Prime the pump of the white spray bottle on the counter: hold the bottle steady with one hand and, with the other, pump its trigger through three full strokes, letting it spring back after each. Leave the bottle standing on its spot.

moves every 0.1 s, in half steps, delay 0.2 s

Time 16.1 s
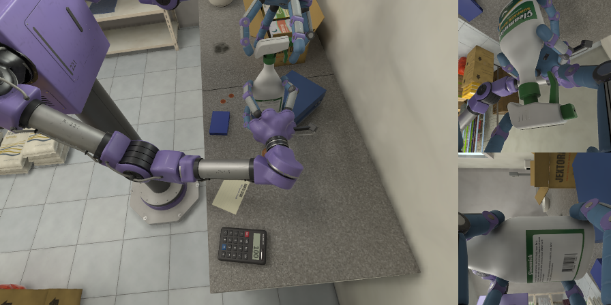C560 R516645380494507600430571490132t500428679i582497679m497580679r431500679 L519606381477578441594533506096t500557679i645500658m500442679r354500658

L494500498t500489496i497500503m500514496r504500504
L494500500t500480493i494500505m500527490r507500506
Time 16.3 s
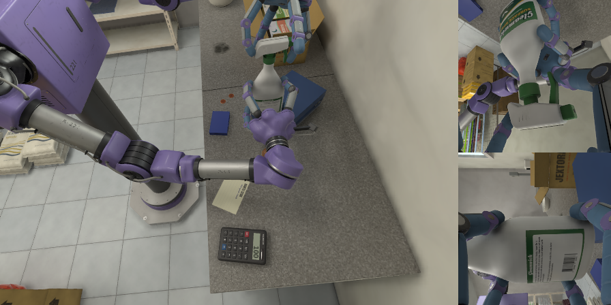C560 R516645380494507600430571490132t500429679i582497679m497580679r431500679 L518606381477578441594533506084t500551680i645500658m500447679r354500658

Rt500508500 Lt500475490i492500506m500533486r508500506
Ri462509496 L497498501i492500506m500530488r508500506
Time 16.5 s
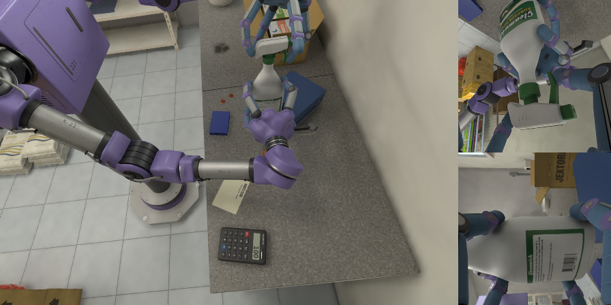C560 R516645380494507600430571490132t500429679i582497679m498580679r431500679 L518606381477578441594533506084t500551679i645500658m500448679r354500658

L497498501t500476491i492500506m502530489r508500506
Rm506464495 L497496501i492500505m503527491r508500505
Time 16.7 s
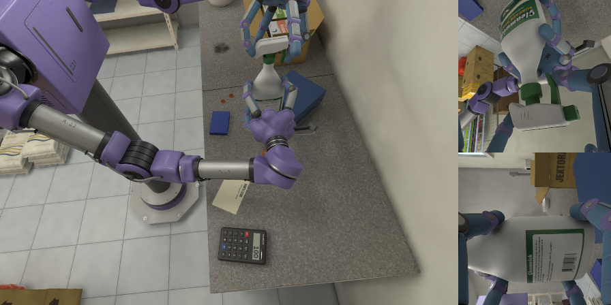C560 R517645380494507600430571490132t500428679i582497679m497580679r431499679 L517607381476577441594533506073t500546678i639500663m498454676r362500664

Li492500505r508500505
Li492500505r508500505
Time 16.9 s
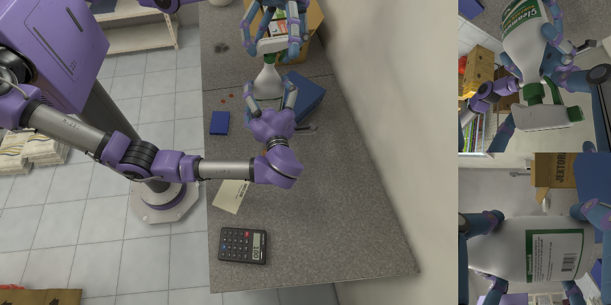C560 R517645380494507600430571490132t500428680i582497679m497580679r431499679 L517607381476577441594534506070t500545678i635500666m498456676r366500667

Li492500504m504527490r508500505
Li493500504r508500505
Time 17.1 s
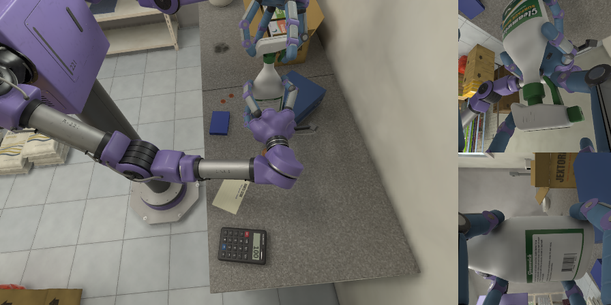C560 R517645380494507600430571490132t500428680i582497679m497580679r431499679 L517606381476577441594534506070t500545678i631500668m498456676r370500669

Li493500504r508500504
Lt500483494i497500502m503520493r504500502
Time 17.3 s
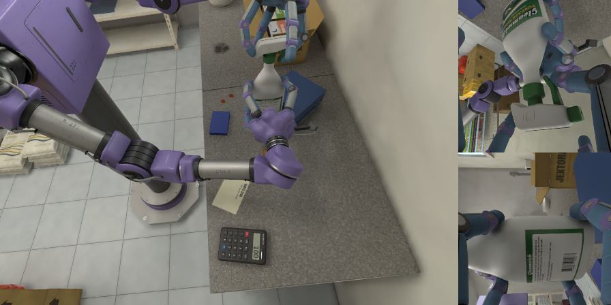C560 R517645380494507600430571490132t500428680i582497679m497579679r431499679 L517606381476577441594534506070t500545678i626500671m498456676r374500672

L502498501t500494498i501500499m501507498r498500499
L504498501t500501500i504500498m500499500r495500497
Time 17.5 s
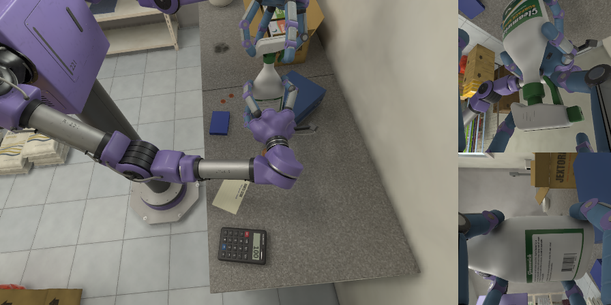C560 R517645380494507600430571490132t500428680i582497679m497579679r431499679 L517606381476577441594534506070t500545678i622500673m499456676r379500675

Lt500502499m500497500
L503498499t500502499m499498499
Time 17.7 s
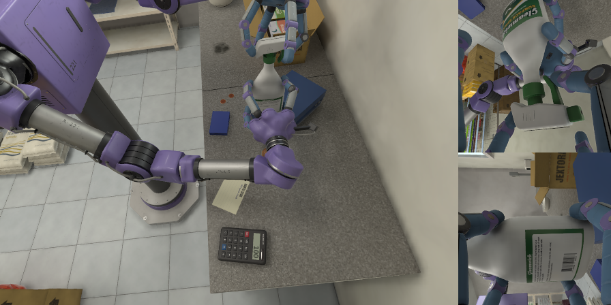C560 R516645380494507600430571490132t500428680i582497679m497580679r431500679 L517606381476577441594534506074t500548679i622500674m499454677r379500675

L503500499t500508499i511500494m499491500r488500493
Ri462510495 Lt500508499i514500491m500489500r486500491
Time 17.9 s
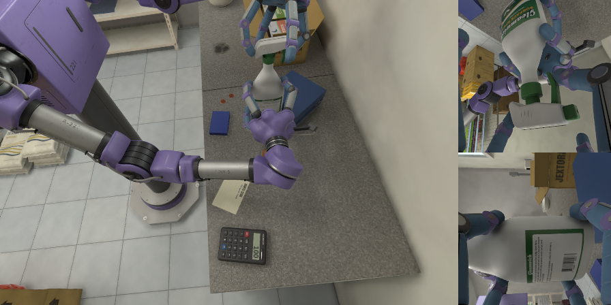C560 R516646380494507600430571490132t500428680i582497679m497580679r431500679 L517606381477578441594533506083t500552679i625500672m500450678r376500673

L502500501t500508500i515500490m500490501r485500490
Lt500503500i512500491m501496501r488500491
